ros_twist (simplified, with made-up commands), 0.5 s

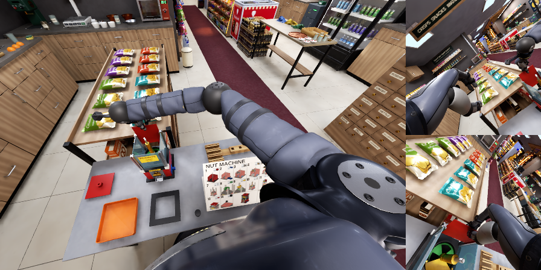R 635 24 331, 2 -3 -100, 93 -37 3, 0, tips 14 37 125, 24 50 125, 6 52 125, -10 41 62, -22 40 56. L 459 371 561, 52 -25 -82, -74 35 -57, 35, tips 15 -22 124, 24 -71 125, 7 -71 125, -10 -40 66, -22 -39 59. Base. Head -27 52. Camera 117 -33 824, 55 -28 -79, -45 -89 0

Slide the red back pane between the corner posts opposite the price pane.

right_twist: {linear: {x: 0.001, y: 0.001, z: -0.058}, angular: {x: 0.00, y: 0.00, z: 0.09}}
right_gripper: {position: 0.000}
right_thumb: {thumb_x: 0.000, thumb_y: -0.002, thumb_z: 0.002}
right_index: {index_x: 0.000, index_y: 0.000, index_z: 0.000}
right_middle: {middle_x: 0.000, middle_y: 0.000, middle_z: 0.000}
right_ring: {ring_x: 0.000, ring_y: 0.000, ring_z: 0.000}
right_little: {little_x: 0.000, little_y: 0.000, little_z: 0.000}
left_twist: {linear: {x: 0.000, y: 0.000, z: 0.000}, angular: {x: 0.00, y: 0.00, z: 0.00}}
left_gripper: {position: 0.034}
left_thumb: {thumb_x: 0.000, thumb_y: 0.000, thumb_z: 0.000}
left_index: {index_x: 0.000, index_y: 0.000, index_z: 0.000}
left_middle: {middle_x: 0.000, middle_y: 0.000, middle_z: 0.000}
left_ring: {ring_x: 0.000, ring_y: 0.000, ring_z: 0.000}
left_little: {little_x: 0.000, little_y: 0.000, little_z: 0.000}
cmd_vel: {linear: {x: 0.000, y: 0.000}, angular: {z: 0.000}}
head: {pan: 0.00, tilt: 0.00}
